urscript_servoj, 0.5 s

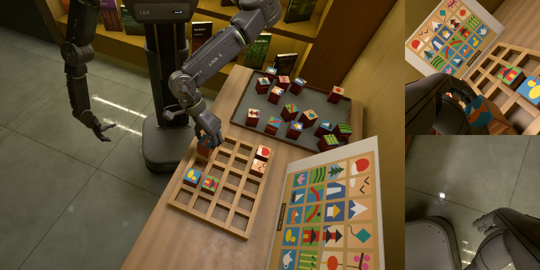R joints 5 32 -57 29 106 -33 11, 180 -332 548, -40 68 -61, 43 -45 -78, 81, tips 13 -10 103, 18 89 104, 3 90 105, -11 90 102, -24 88 86. L joints 99 15 -123 86 70 -81 128, 577 111 991, -1 1 -100, -62 -78 0, 39, tips 12 -13 104, 20 -65 105, 5 -65 105, -8 -35 48, -18 -34 43. Torso joints 815. Base. Camera 992 21 1608, -58 10 -81, 12 99 4
servoj([0.0877, 0.5594, -0.9890, 0.5011, 1.8498, -0.5789, 0.1948]) # right
rq_move(0) # right
set_thumb([0.013, -0.010, 0.103]) # right
set_index([0.018, 0.089, 0.104]) # right
set_middle([0.003, 0.090, 0.105]) # right
set_ring([-0.011, 0.090, 0.102]) # right
set_little([-0.024, 0.088, 0.086]) # right
servoj([1.7275, 0.2564, -2.1474, 1.4944, 1.2162, -1.4156, 2.2264]) # left
rq_move(132) # left
set_thumb([0.012, -0.013, 0.104]) # left
set_index([0.020, -0.065, 0.105]) # left
set_middle([0.005, -0.065, 0.105]) # left
set_ring([-0.008, -0.035, 0.048]) # left
set_little([-0.018, -0.034, 0.043]) # left
set_torso([0.815])
set_base([0.000, 0.000, 0.0000])

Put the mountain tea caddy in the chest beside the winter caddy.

servoj([0.0875, 0.5585, -0.9879, 0.4992, 1.8510, -0.5794, 0.1920]) # right
servoj([1.6136, 0.0891, -2.1816, 1.1880, 1.2960, -1.3955, 2.2534]) # left
rq_move(179) # left
set_thumb([0.013, -0.032, 0.100]) # left
set_index([0.019, -0.056, 0.104]) # left
set_middle([0.005, -0.055, 0.103]) # left
set_ring([-0.008, -0.035, 0.047]) # left
